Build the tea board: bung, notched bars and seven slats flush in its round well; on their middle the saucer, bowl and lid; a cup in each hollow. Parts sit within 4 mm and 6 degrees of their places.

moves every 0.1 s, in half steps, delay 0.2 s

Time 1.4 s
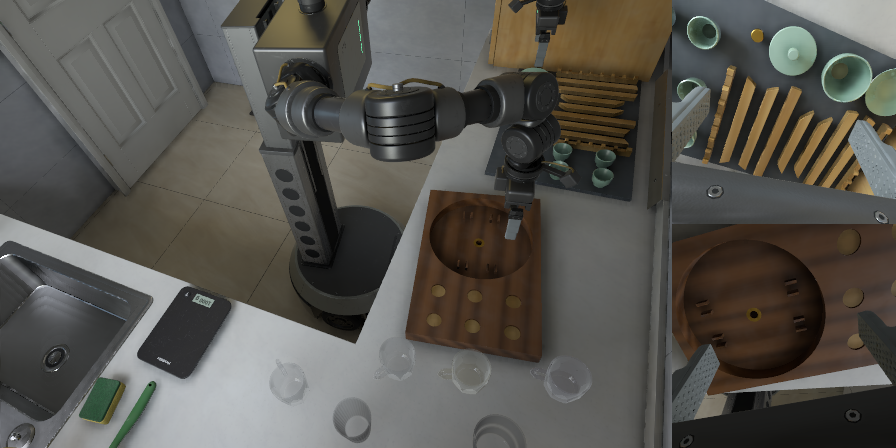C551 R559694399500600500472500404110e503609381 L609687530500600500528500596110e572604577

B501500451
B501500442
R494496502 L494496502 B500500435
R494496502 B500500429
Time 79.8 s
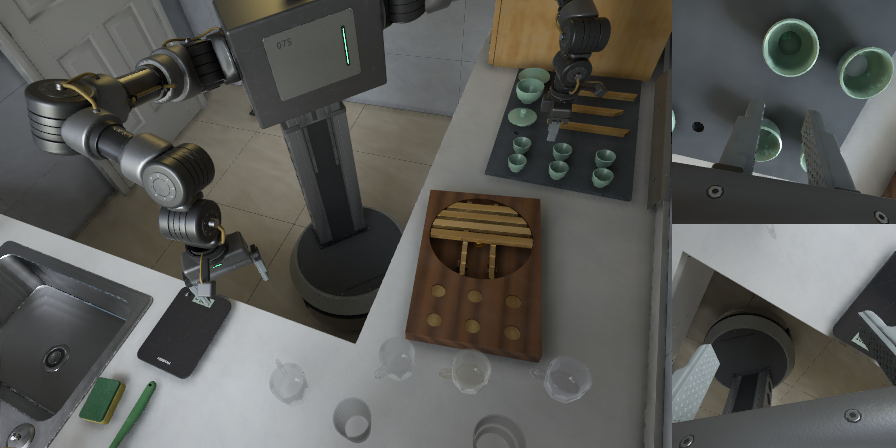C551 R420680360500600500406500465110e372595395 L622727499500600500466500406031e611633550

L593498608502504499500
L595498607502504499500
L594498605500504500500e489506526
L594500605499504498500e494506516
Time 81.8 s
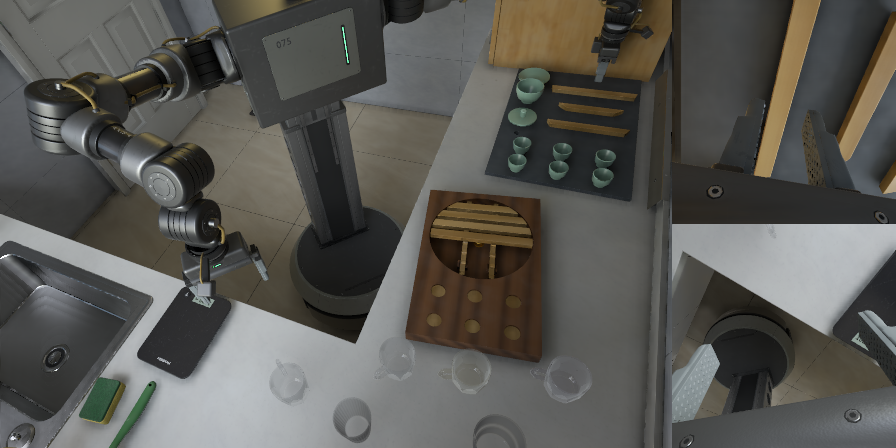C551 R420680360500600500406500465110e372595395 L670736554500600500460500409031e611638549

L500544500
L500528500
L500514500
hold
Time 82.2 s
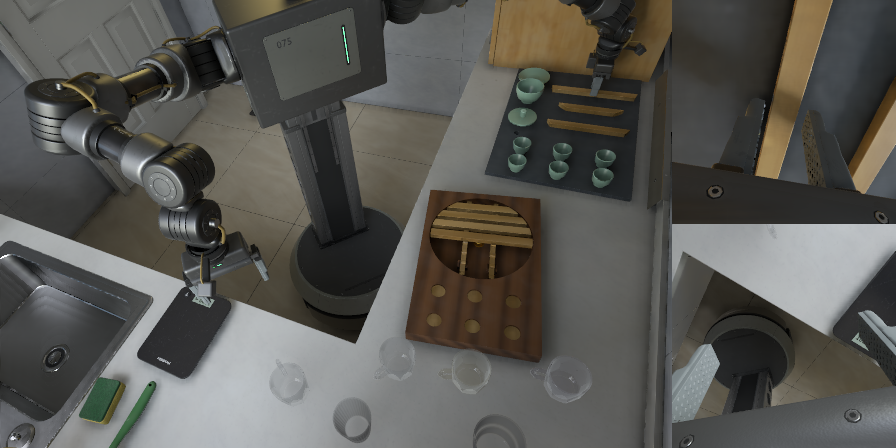C551 R420680360500600500406500465110e372595395 L670746554500600500460500409031e611643546

hold
L500498500500500500485
hold
hold
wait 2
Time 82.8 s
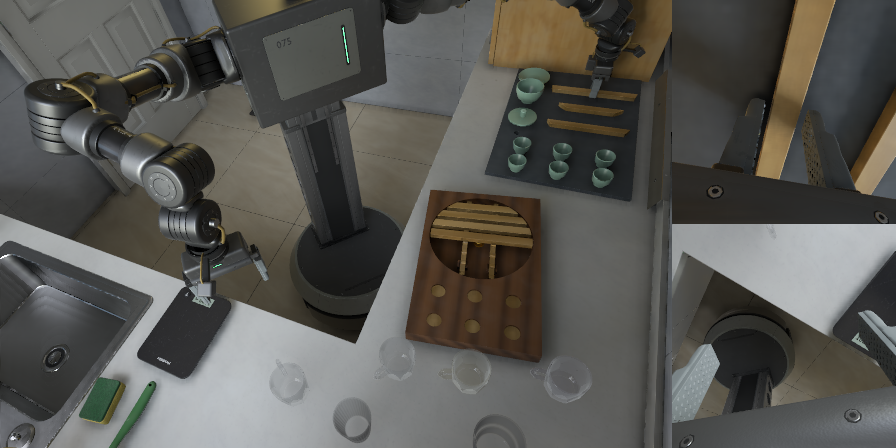C551 R420680360500600500406500465110e372595395 L670746554500600500460500409031e611644546

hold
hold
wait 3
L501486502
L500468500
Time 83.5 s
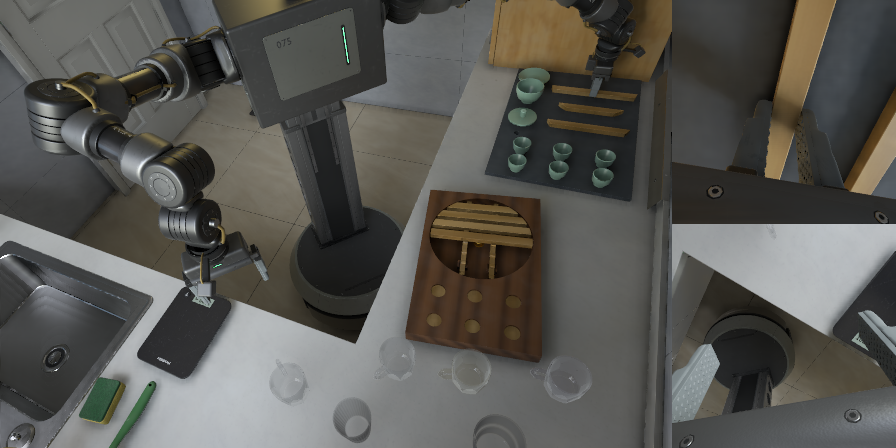C551 R420680360500600500406500465110e372595395 L670746554500600500460500409021e611644546

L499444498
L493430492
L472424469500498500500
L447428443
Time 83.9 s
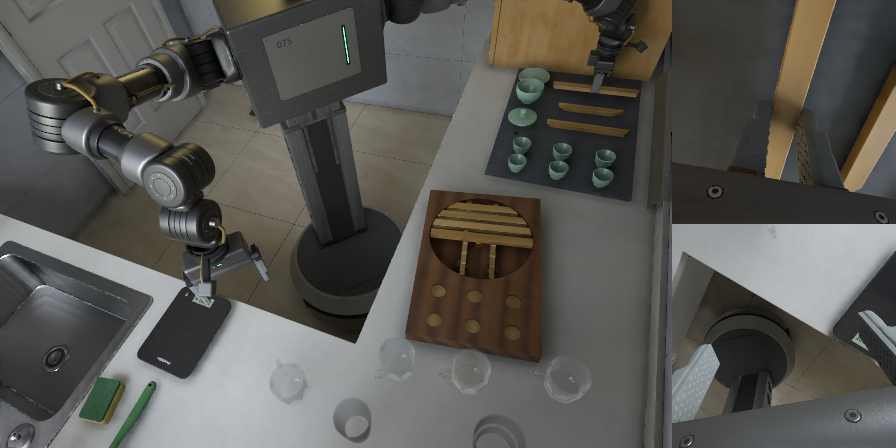C551 R420680360500600500406500465110e372595395 L670739554501600500460500409021e611638549

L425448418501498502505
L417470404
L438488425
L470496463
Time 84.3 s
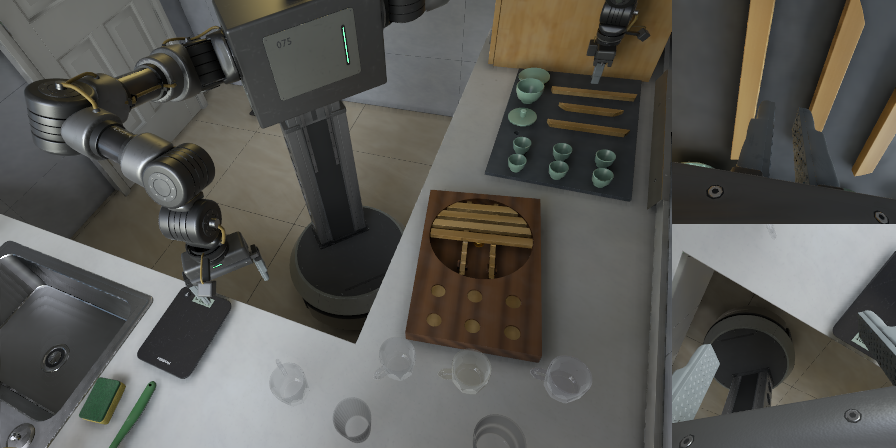C551 R420680360500600500406500465110e372595395 L659727541501600500461501408016e606633563

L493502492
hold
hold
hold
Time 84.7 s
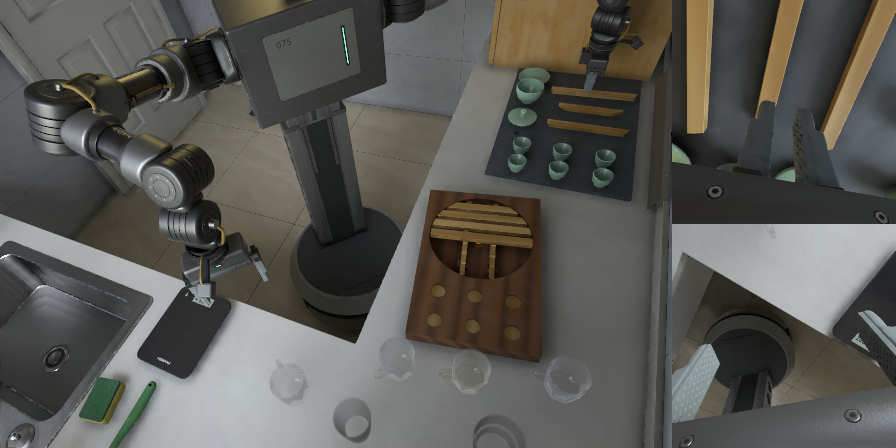C551 R420680360500600500406500465110e372595395 L653726534500600500461501408016e606633564

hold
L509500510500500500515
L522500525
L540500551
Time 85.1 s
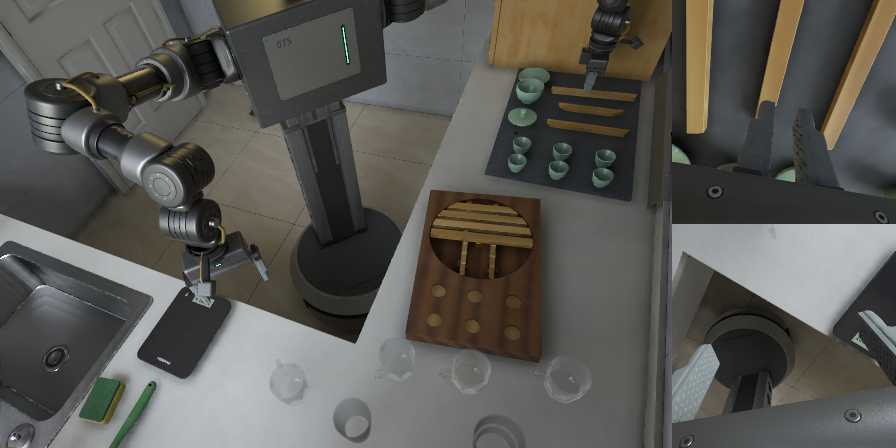C551 R420680360500600500406500465110e372595395 L653726534500600500461500408016e606633564

L555502565500498500500
L559502570
L554502561
L539500545
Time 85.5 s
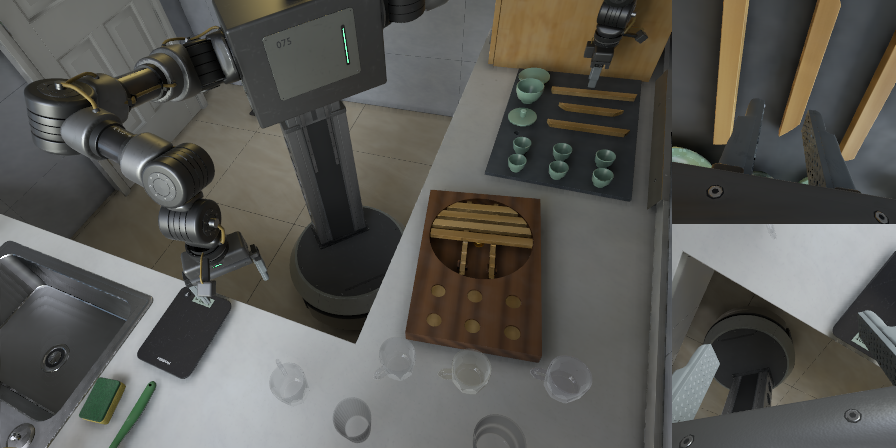C551 R420680360500600500406500465110e372595395 L662726545500600500462500408031e608633558

L525500528
L510500514
hold
hold
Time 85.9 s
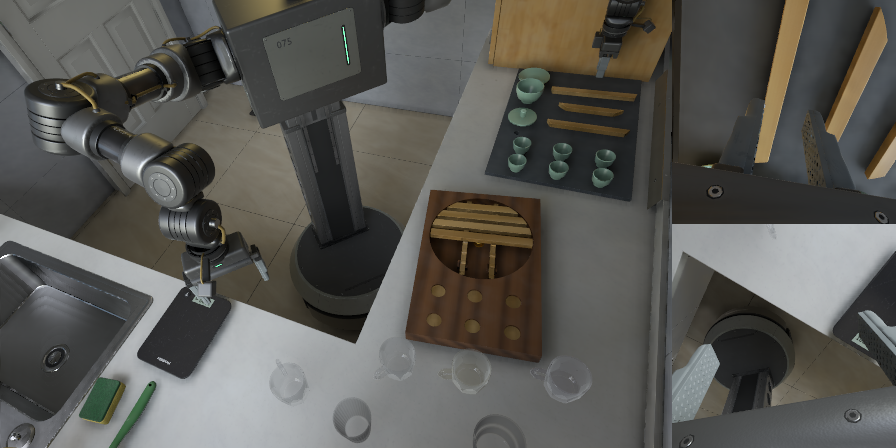C551 R420680360500600500406500465110e372595395 L669726553500600500462500408031e610635551

hold
L500512500
L500528500
L501552502
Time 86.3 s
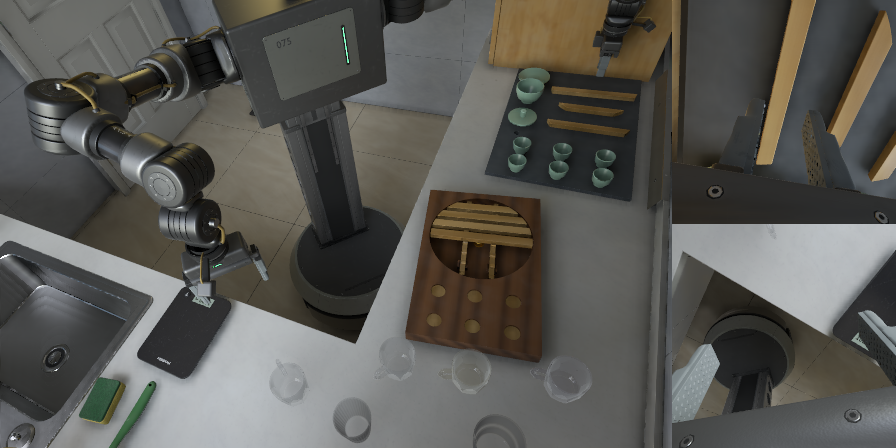C551 R420680360500600500406500465110e372595395 L669726553500600500462500408031e610635551

L502570499
L500572500
L500560500
L500542500
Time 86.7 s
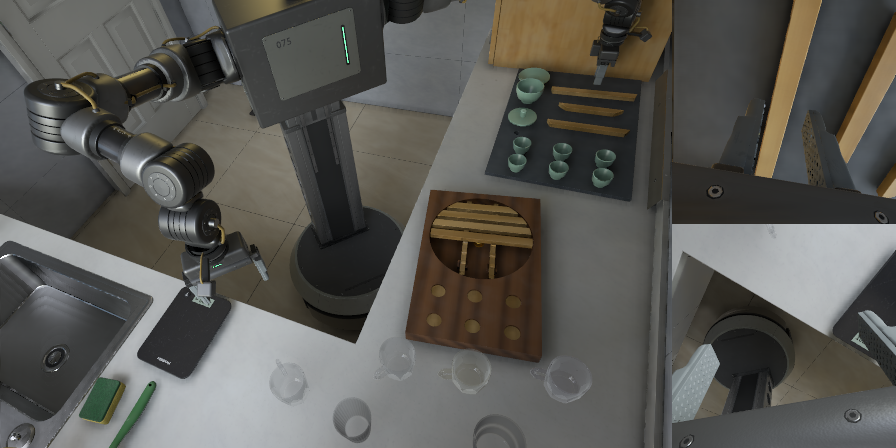C551 R420680360500600500406500465110e372595395 L669738553500600501462500408031e611640548

L500530500
L500514500
L500504500
hold
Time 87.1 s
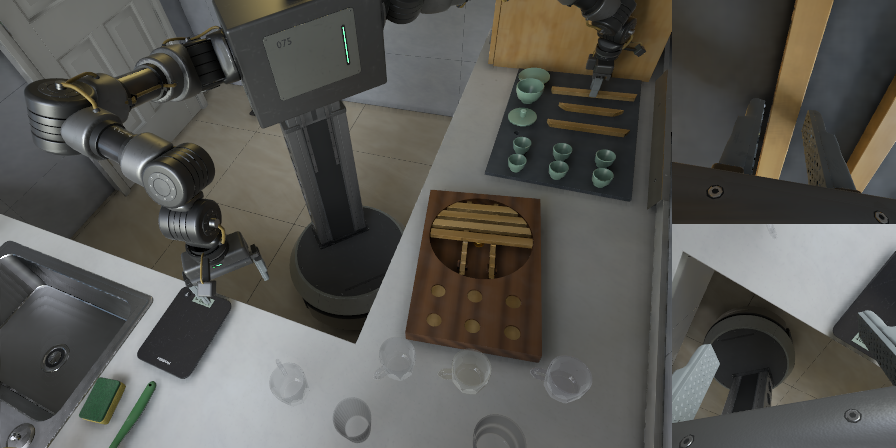C551 R420680360500600500406500465110e372595395 L669746553500600500462500408031e611644546

L500500500500500500485
L500500500
hold
hold
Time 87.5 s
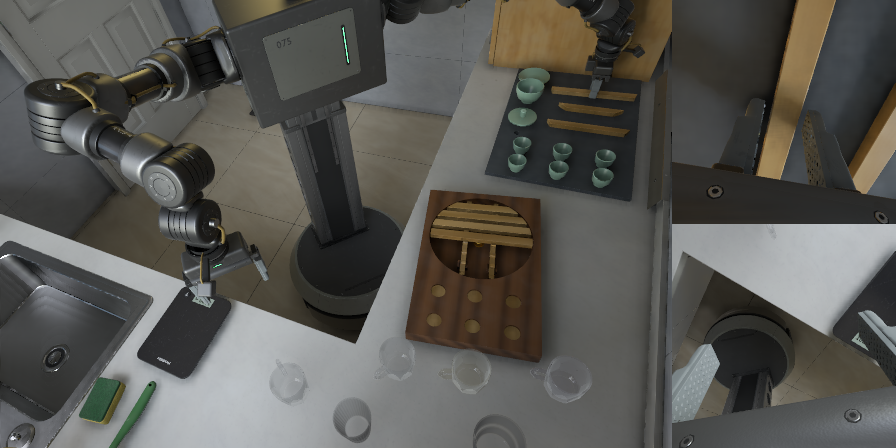C551 R420680360500600500406500465110e372595395 L669746553500600500462500408021e611644546

hold
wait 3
L500484500
L500466500
L498444499
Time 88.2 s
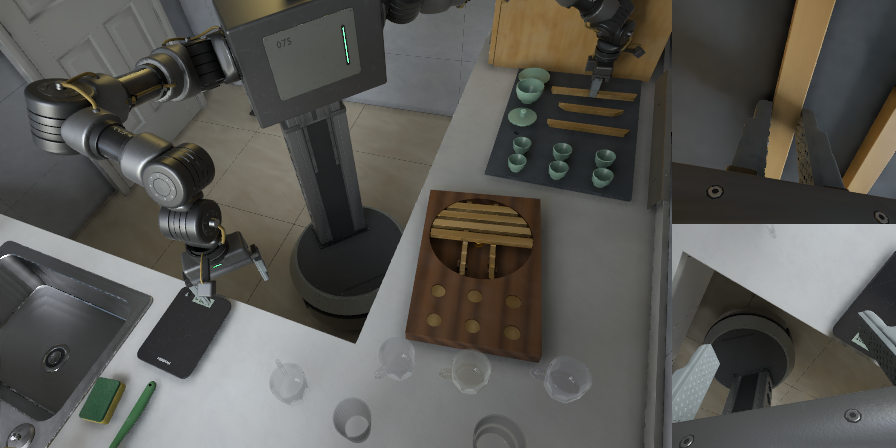C551 R420680360500600500406500465110e372595395 L669746553500600500462500408020e611643546

L491430492498498501500
L472426469
L450430444
L427446417501500502500
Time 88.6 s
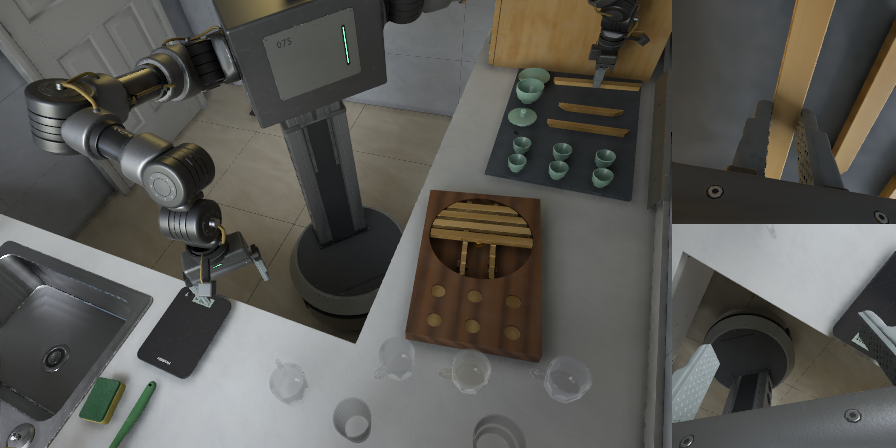C551 R420680360500600500406500465110e372595395 L668733551500600500463500407020e610636553

L417468404501498502500
L411486393500496500500
L411496391
L411502391
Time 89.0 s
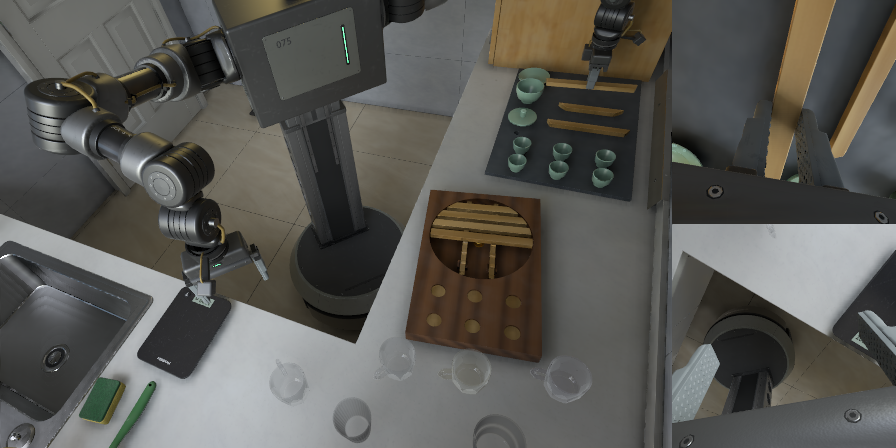C551 R420680360500600500406500465110e372595395 L650725530501600500464501407020e606632564

L409502392499496502500
L407502392
L408500394501496502500
L410500394
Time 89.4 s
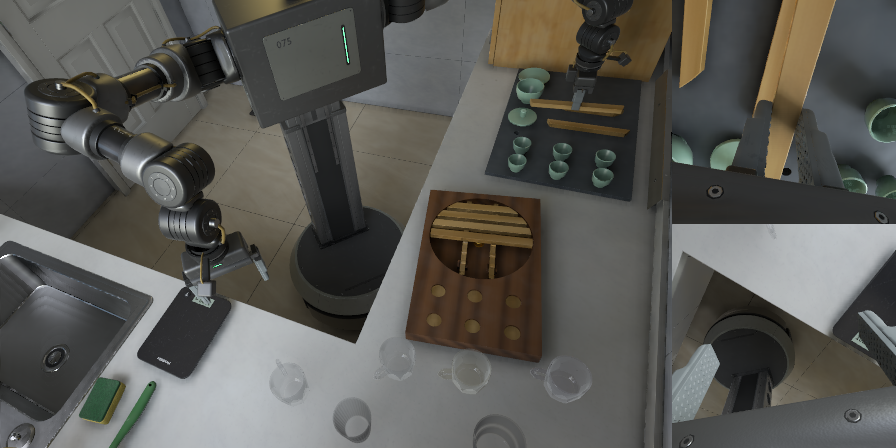C551 R420680360500600500406500465110e372595395 L634725511501600500466500406020e608632560

L409500392500498500500
L409502392498496501500
L410500394
L410500394e514504393
